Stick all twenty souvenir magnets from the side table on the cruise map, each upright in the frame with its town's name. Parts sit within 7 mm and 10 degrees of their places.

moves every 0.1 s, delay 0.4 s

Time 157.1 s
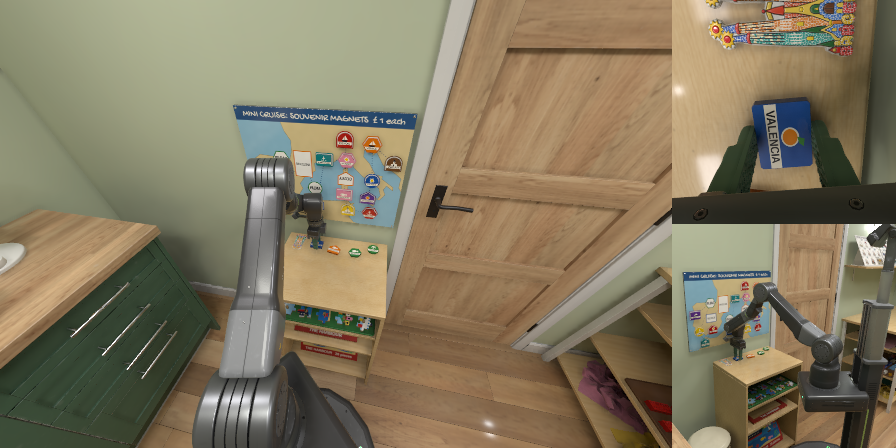C540 R478684433500600504517496599041e462560363 E460540

R513481496520499500500
R511480496520499499500
R505478497519500498500
R499476500519500498500
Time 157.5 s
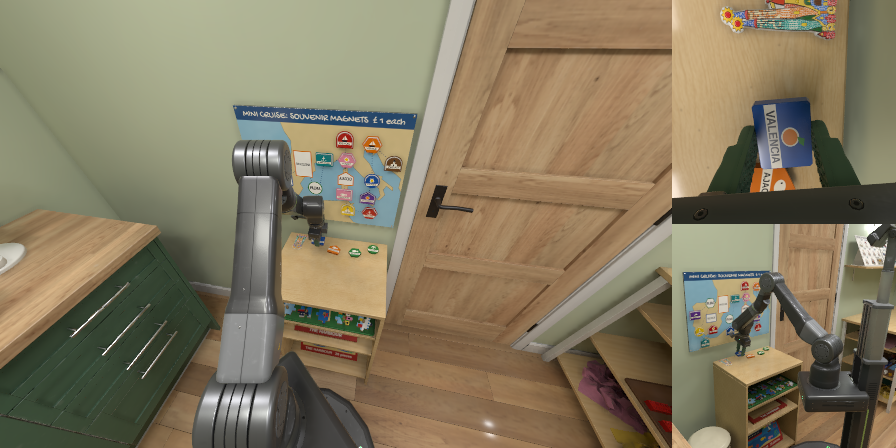C540 R482675431501595531515470594041e465548354 E460540

R491473503518500499500
R487473504517500498500
R481469506517501497500
R474463510518502496500
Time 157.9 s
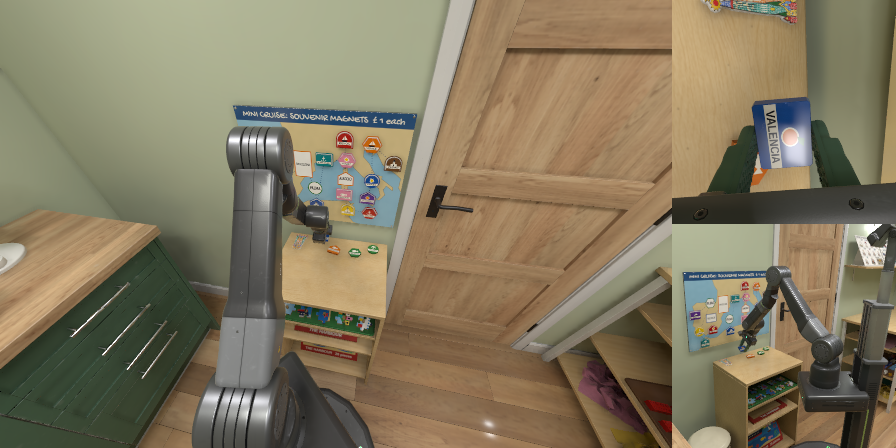C540 R485667431502583556513444582041e466541348 E460540

R468458513518502496500
R464456515519502496500
R463456517519502496500
R463456518519502496500
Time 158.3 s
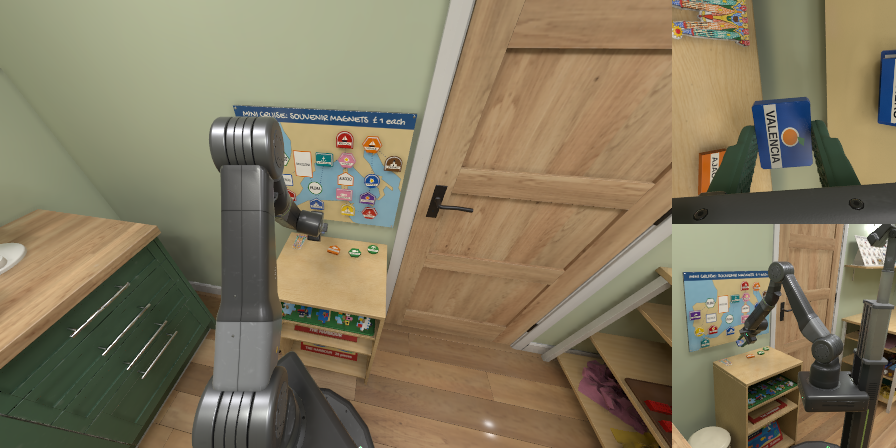C540 R477652434505562578511422562041e461536342 E460540

R464456520519502496500
R464456521520502496500
R467459521520502496500
R472465520519502496500
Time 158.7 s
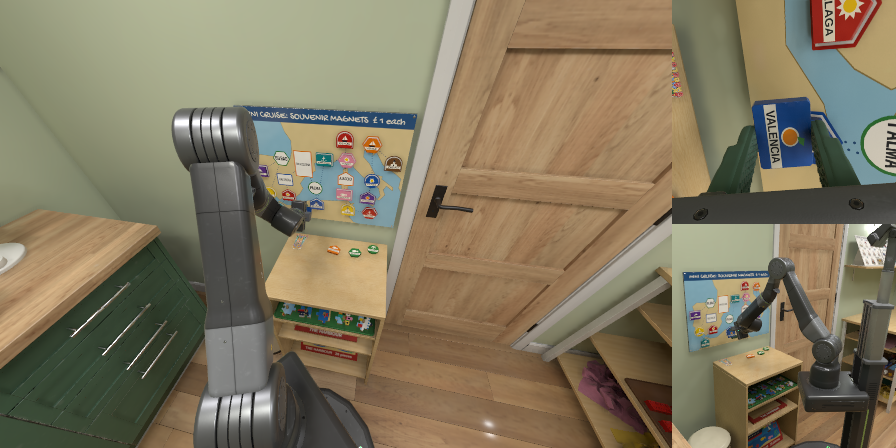C540 R464636440511542590508409541041e452532337 E460540

R481475519517502496500
R493487517515502496500
R501496512510502498510
R502499505505501499507
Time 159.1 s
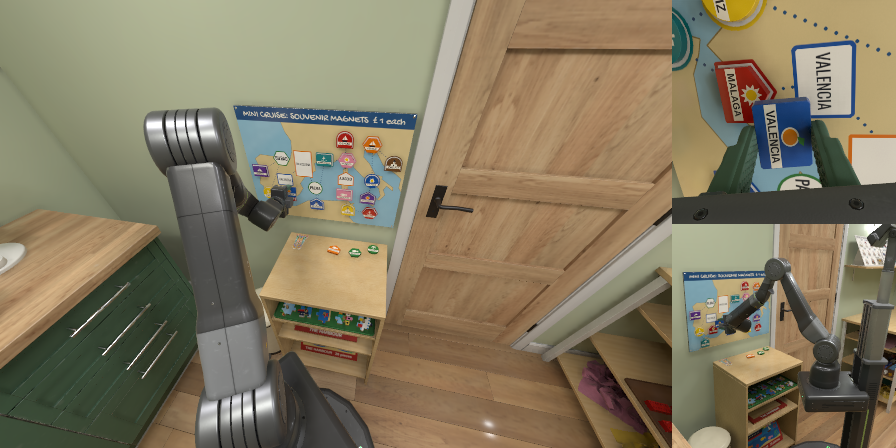C540 R448617451516510598503401510041e443535338 E460540

hold
hold
hold
hold
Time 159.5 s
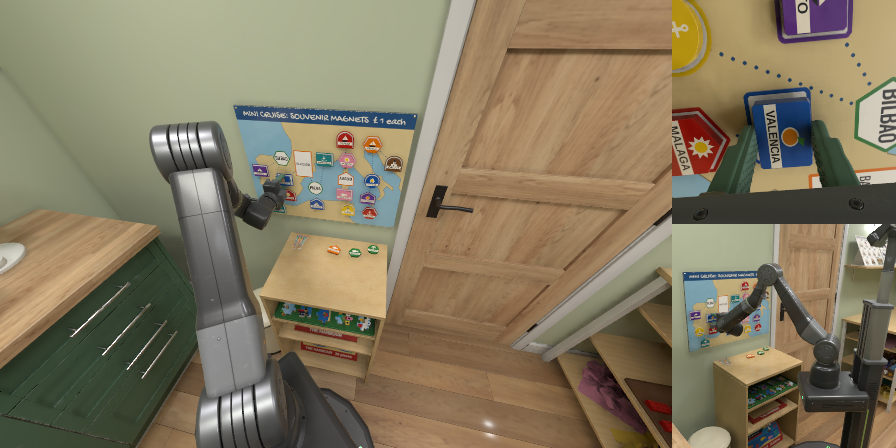C540 R447614456519495598499400495041e440541344 E460540

hold
hold
hold
hold
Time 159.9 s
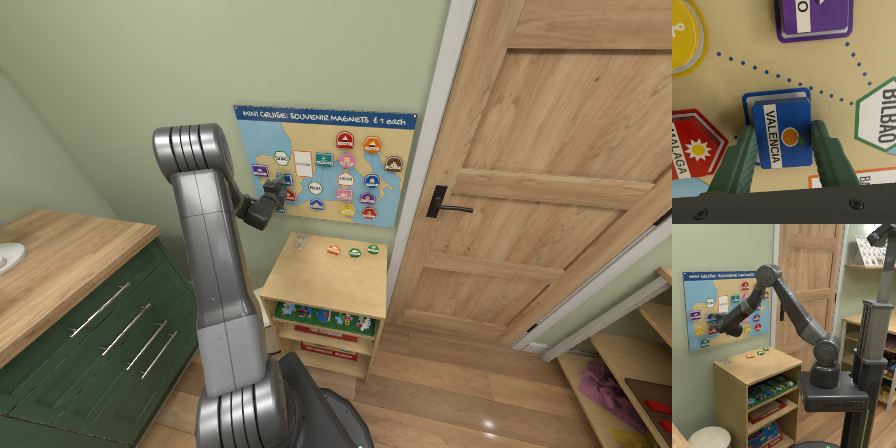C540 R447614456519495598499400495048e440541344 E460540

R500499501497500501500
R500499502494500501500
R501498502495500501500
R501499501
R501501501
R500502501500500500508
hold
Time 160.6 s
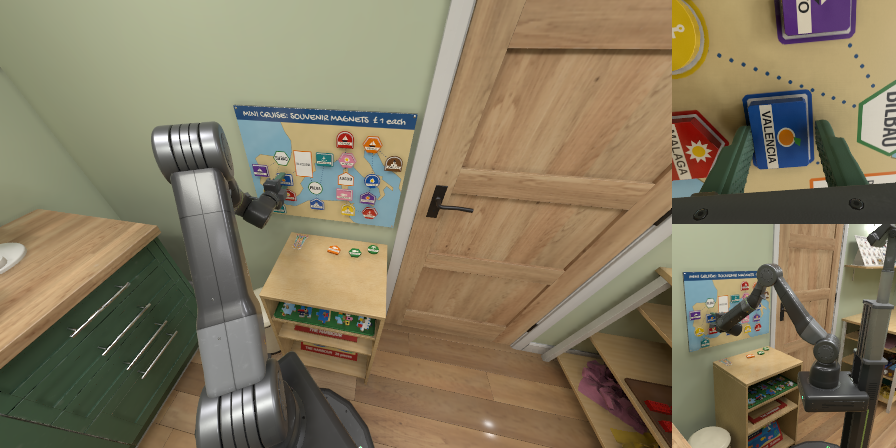C540 R447614457519500598500400500048e441539342 E460540

R500499500
hold
hold
hold
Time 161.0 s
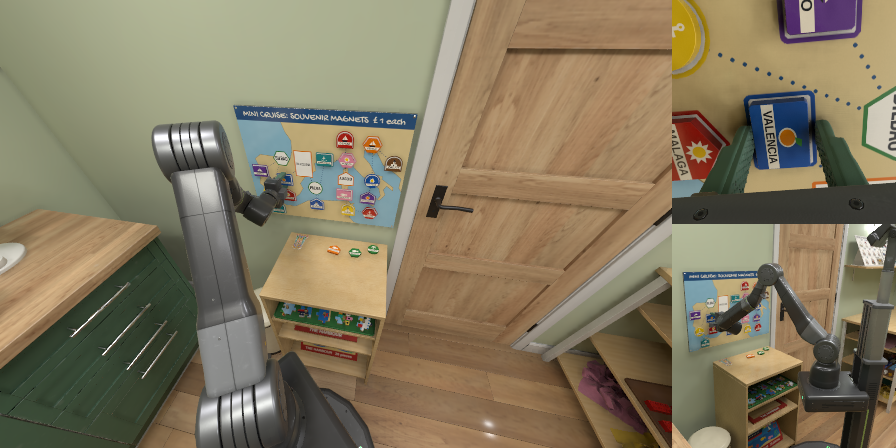C540 R447615458519501598500400501048e441540343 E460540

R499499490496498502500
R498500481492496505500
R502505478489495508500
R507515480486494509503
R513522482484494509500
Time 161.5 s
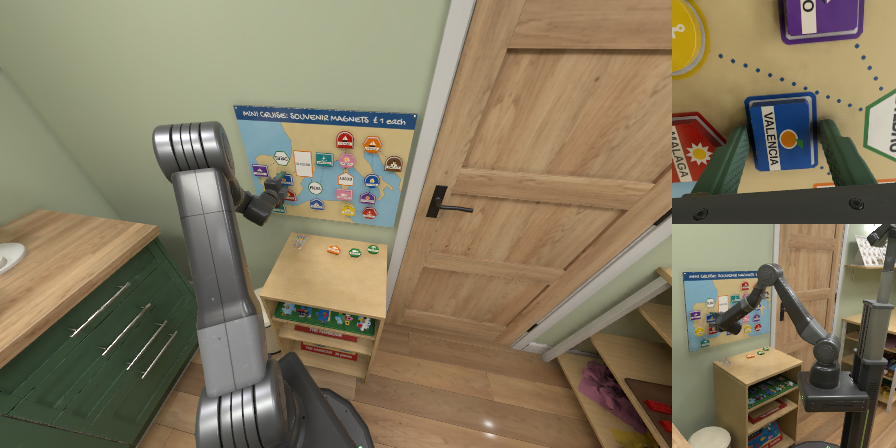C540 R447615456517506598502400505056e442539342 E460540

R518526482483495508500
R522530483482496507500
R525532484482497507500
R527534485482498507500
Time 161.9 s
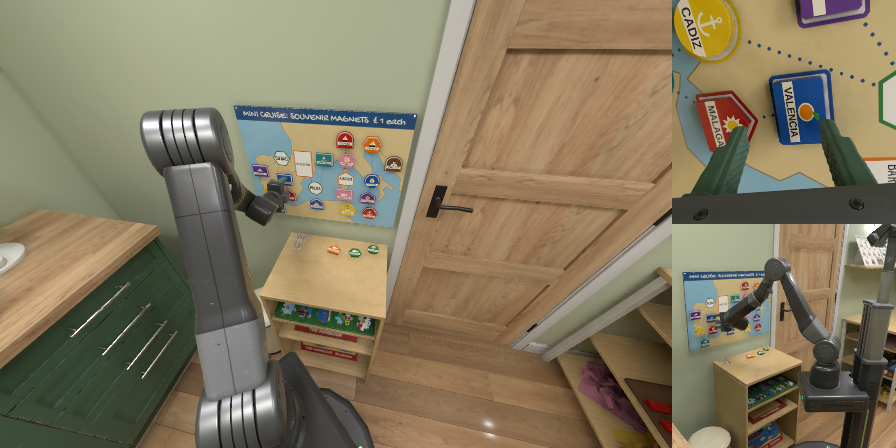C540 R449621449508524597512404523056e447532335 E460540

R529535486482499506500
R530535488481499505500
R531534488481500505500
R531534488481501504500
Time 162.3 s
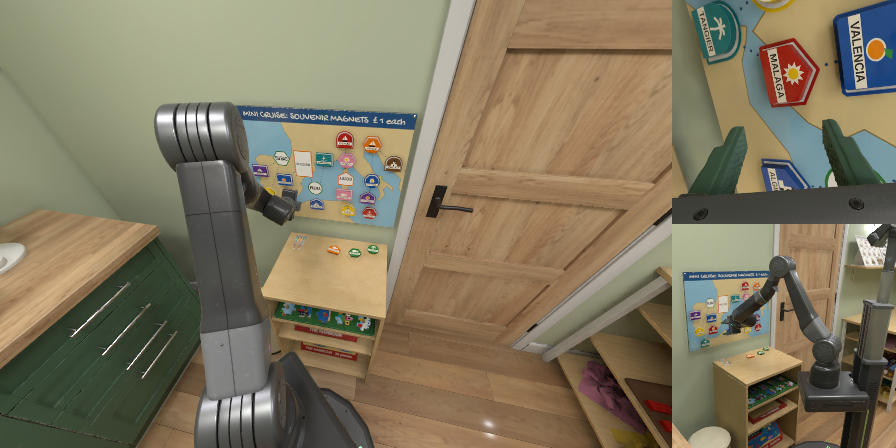C540 R461637442499552585521417551059e454531335 E460540

R531534488480501503500
R530532489480502502500
R529531490481503501500
R527529490481503500500
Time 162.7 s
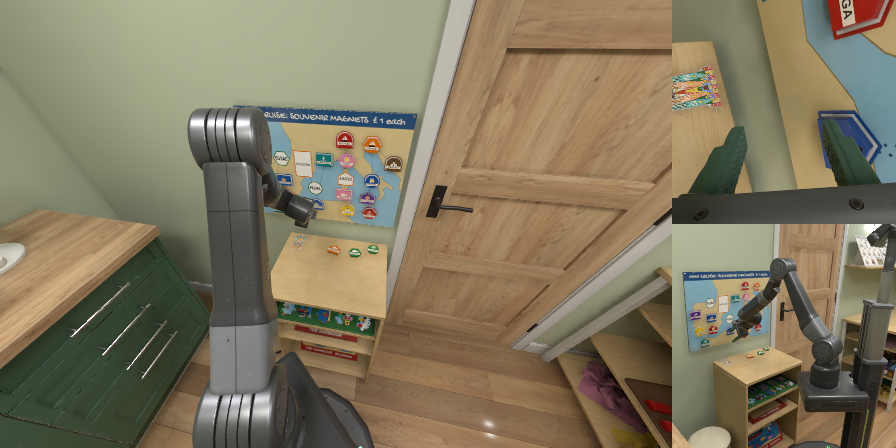C540 R474652438495574567526436572059e462535341 E460540

R525527490481503500500
R523525490481504500500
R521523489481504499500
R518520488481504499500
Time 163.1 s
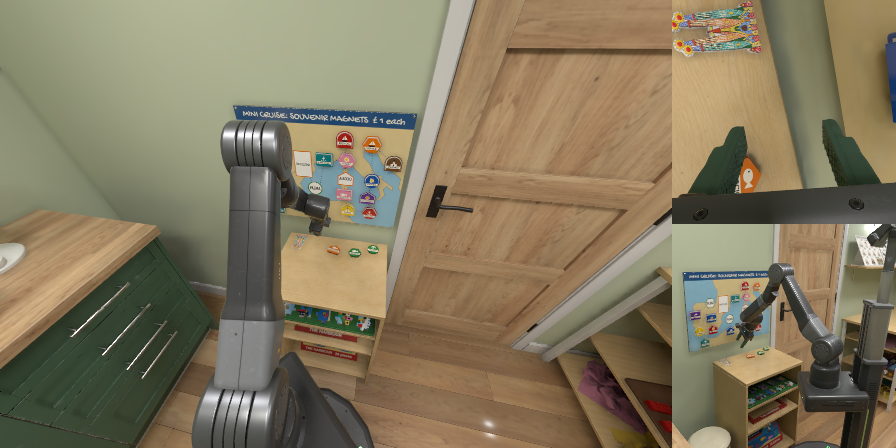C540 R485664434495588546530457585059e468542348 E460540

R515518487482504499500
R512514488484504498500
R509510489486503498500
R504505493492502499500
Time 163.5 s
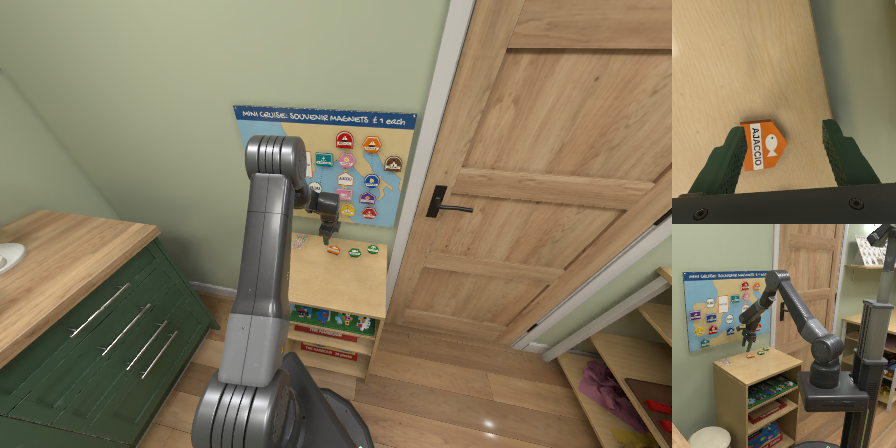C540 R494674430498598520535482592059e472551356 E460540

hold
hold
R500499499500500500500
hold
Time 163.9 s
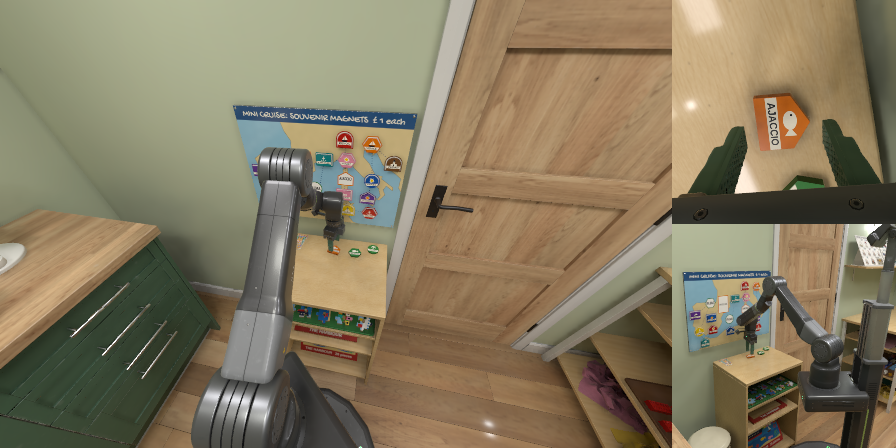C540 R498679426500600500539500592059e474558361 E460540

hold
R500507499
R500515499
R500516500
R499511499
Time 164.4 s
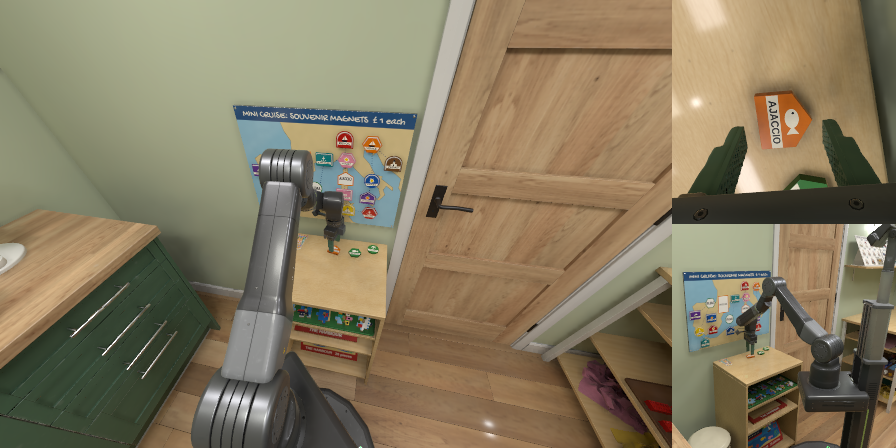C540 R498679426500600500539500592059e474558361 E460540

R499505499
R500501499
hold
R500499499500500500460
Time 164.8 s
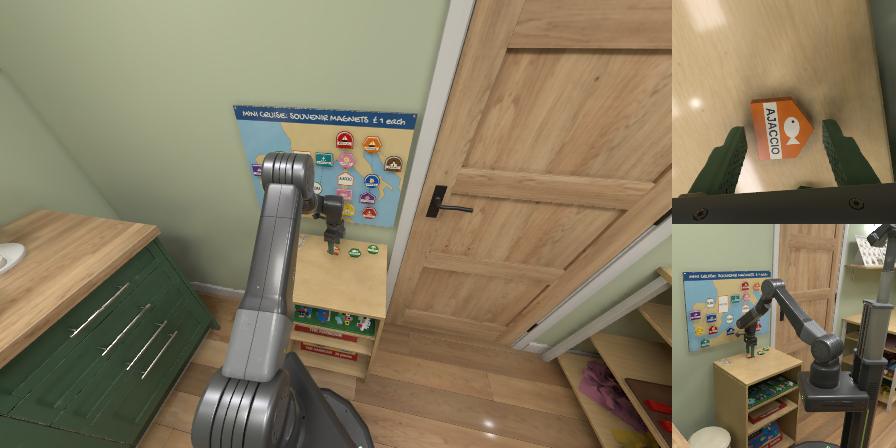C540 R498685426500600500539500592059e474562364 E460540

R500499499500500500460
R500499499500500500460
hold
R500499499500500500460
R500498499501500500490
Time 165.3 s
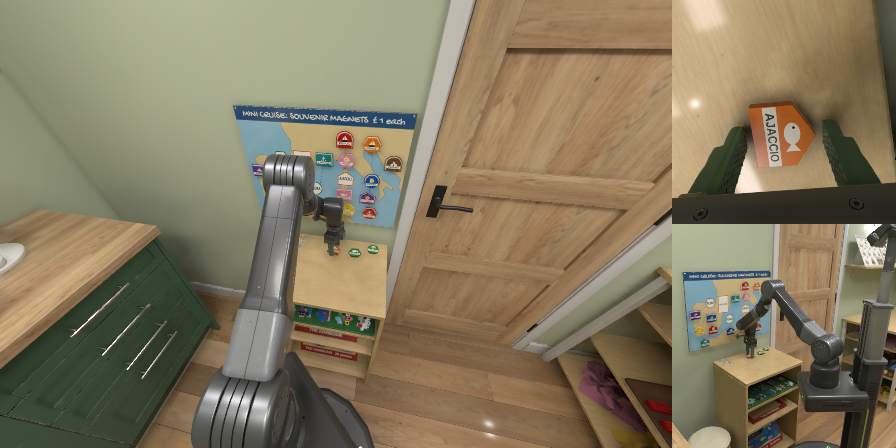C540 R498686426500600500539500592059e474562364 E460540

R499498499501500500490
R499499498500500500490
hold
R500499499
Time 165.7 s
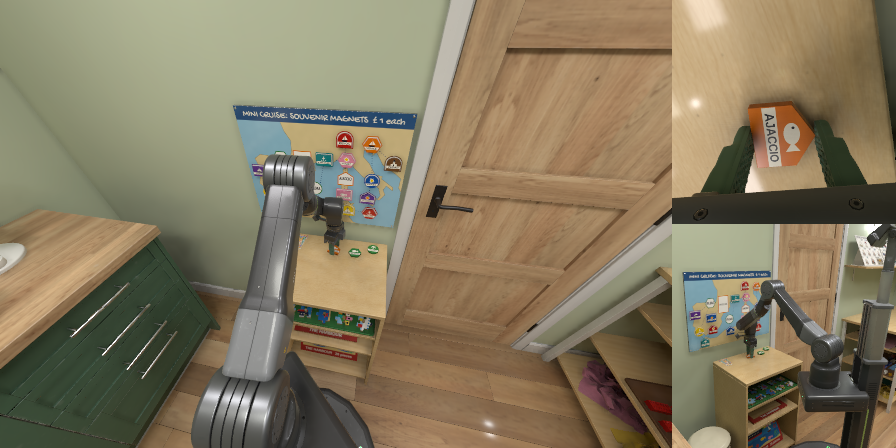C540 R498686426500600500539500592047e474562364 E460540

hold
hold
hold
R500490499505499499500
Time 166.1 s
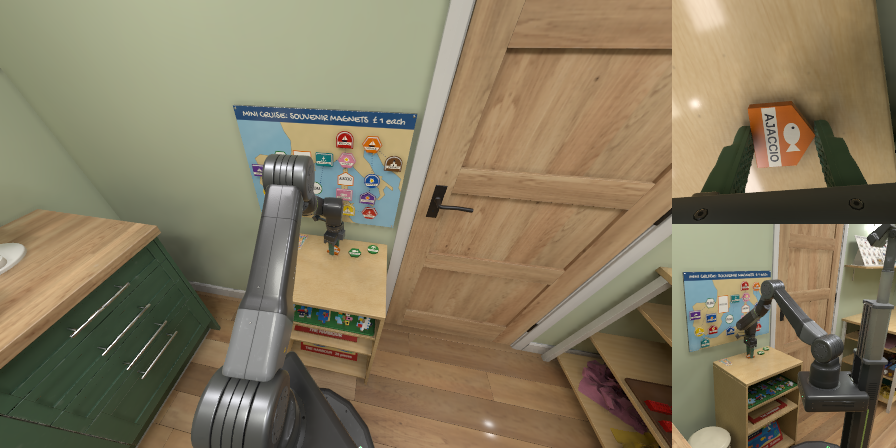C540 R498686426500600500539500592047e474562364 E460540

R501481499510499498500
R505476499515498497500
R510477499517498496500
R514476498519498496500
R515475496519498495500
R515474494519498495500
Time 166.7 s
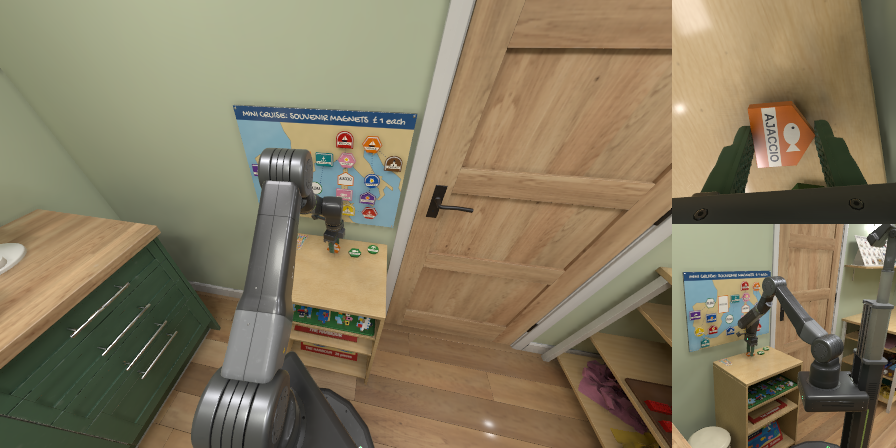C540 R500679426503599516537484592047e474554359 E460540

R514473494519498496500
R512470494519498496500
R508468496519498495500
R502464499519498495500
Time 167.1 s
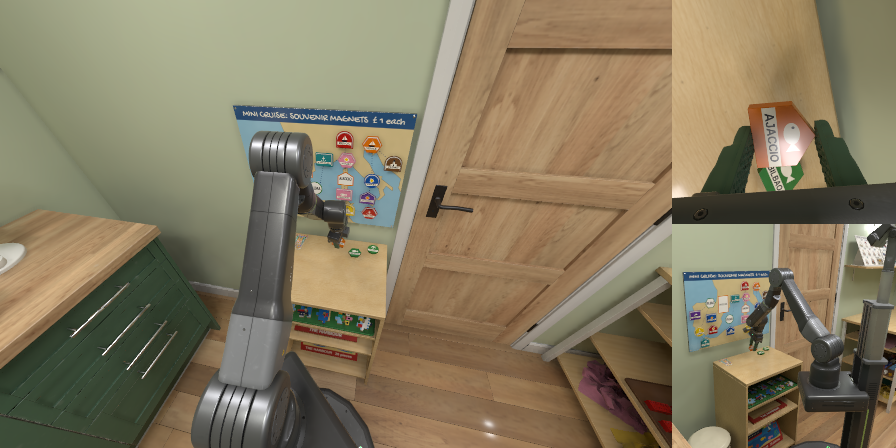C540 R505670425508591540533460586047e475544349 E460540

R498461502519499494500
R495457506519500494500
R492454509519500493500
R492452512518500493500
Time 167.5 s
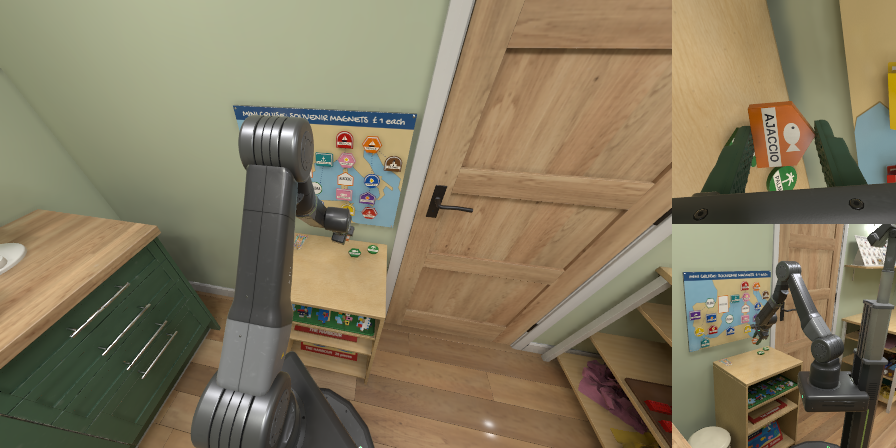C540 R508654424513574566526433569047e476535340 E460540

R494452514518499493500
R497452515519499493500
R499454515519499494500
R502457515519498494500
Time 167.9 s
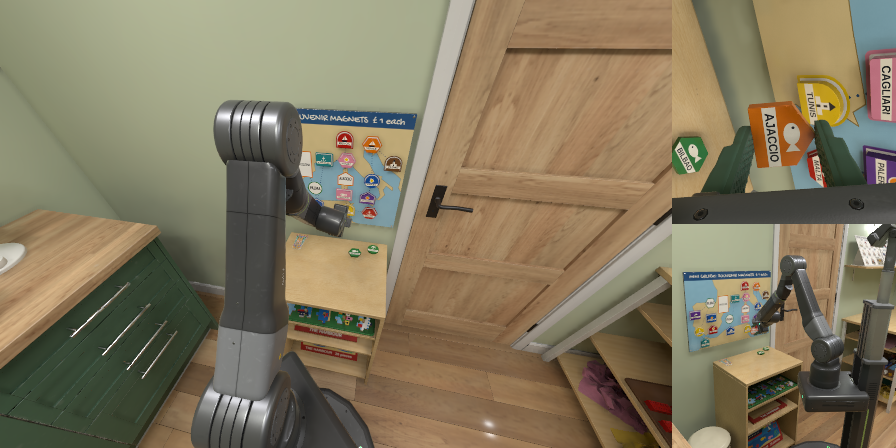C540 R506637428518554582519416551047e472529332 E460540

R504461516519498493500
R506467516519498493500
R507474516519498494500
R506485516516499495500
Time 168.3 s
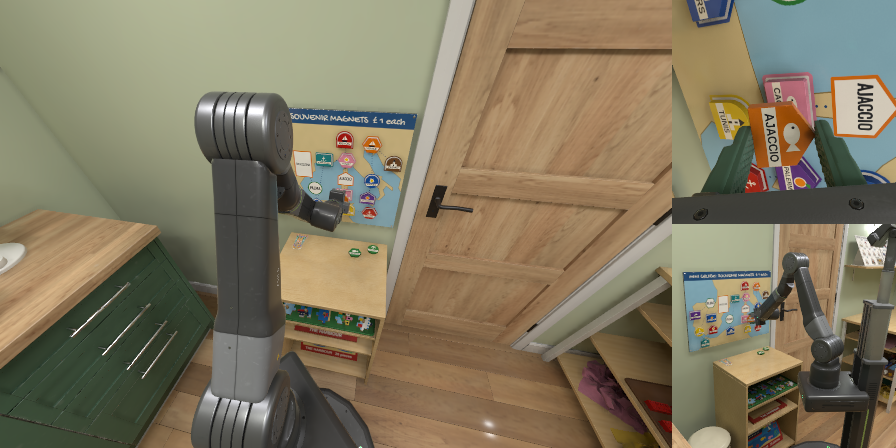C540 R506616435520525595509403523047e471527329 E460540

R503495515512499496510
R501499509507499498507
hold
hold
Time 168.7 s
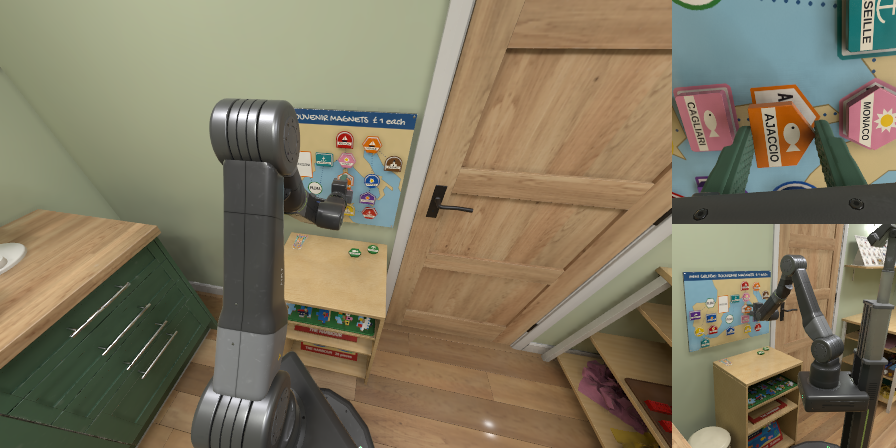C540 R509607442519501598501400501047e473531335 E460540

hold
hold
hold
hold
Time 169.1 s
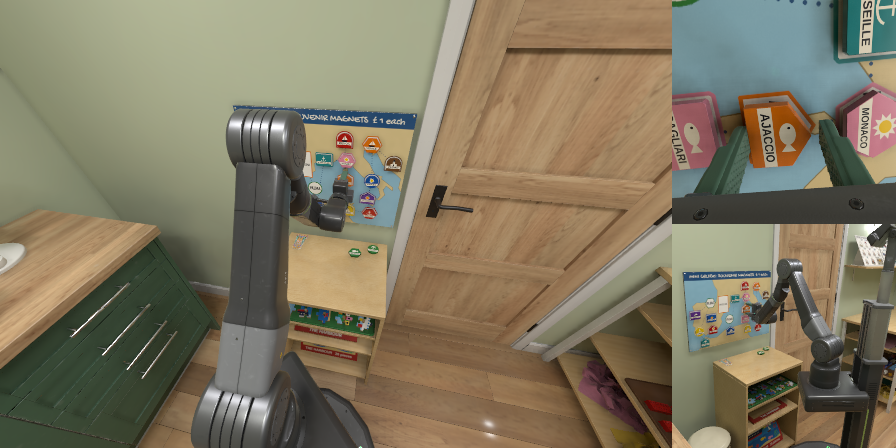C540 R509607444519495598499400495054e474534339 E460540

R500499501497500500500
R500499502494500501500
R500498502
R500499501498500500500
R500501502499500500500
R500501502500500500508
R500501501500500500500
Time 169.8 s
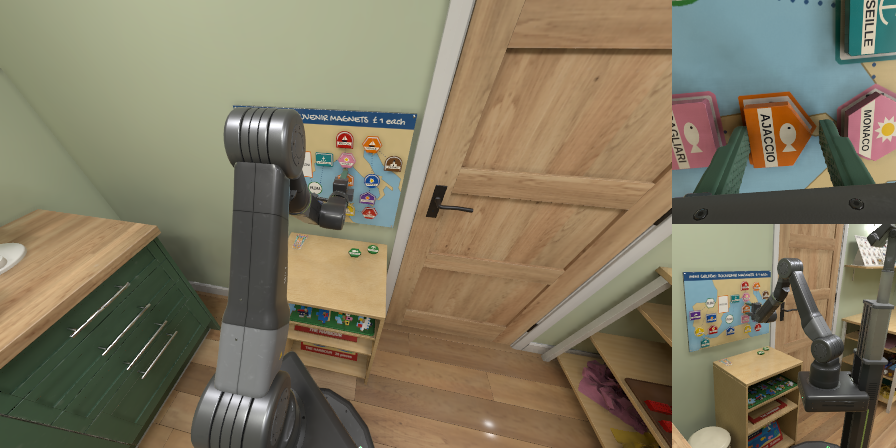C540 R509607445519500598500400500054e473533337 E460540

hold
hold
hold
hold
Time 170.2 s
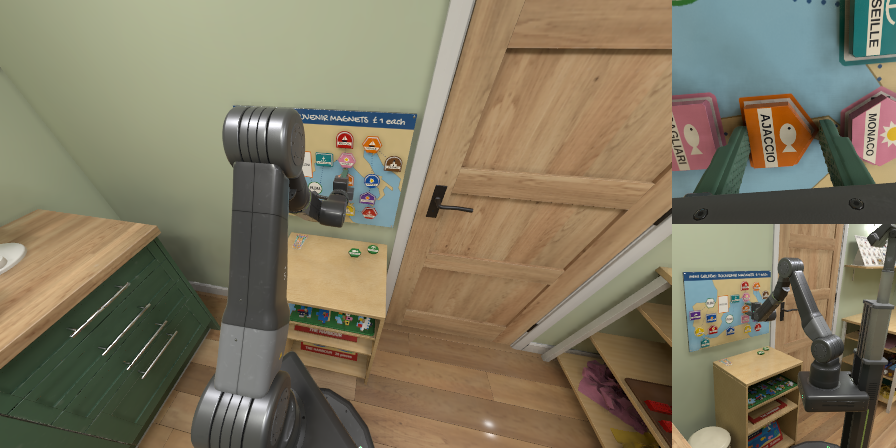C540 R509607447519501598500400501054e474533338 E460540

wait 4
R499499498
hold
hold
hold
R498499490497501501500
R496501481494502502500
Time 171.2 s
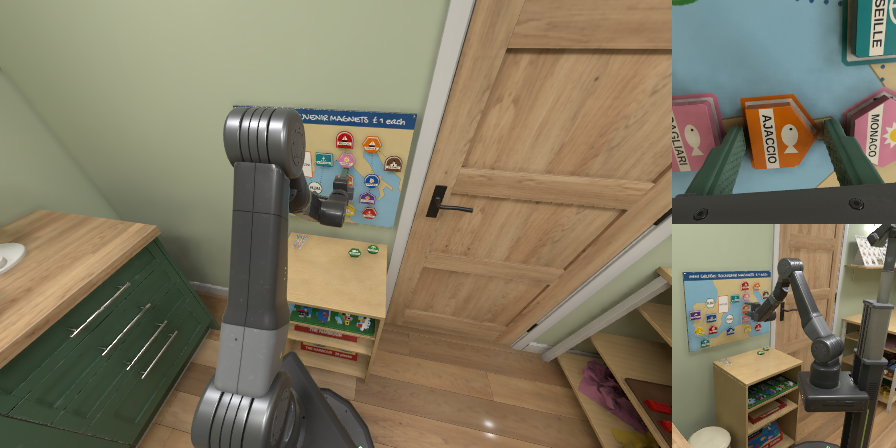C540 R509607446519501598500400501062e473533338 E460540

R496507478491503502500
R498518480488504503495
R500528481485503504500
R500535481483502504500
R502540481481502504500
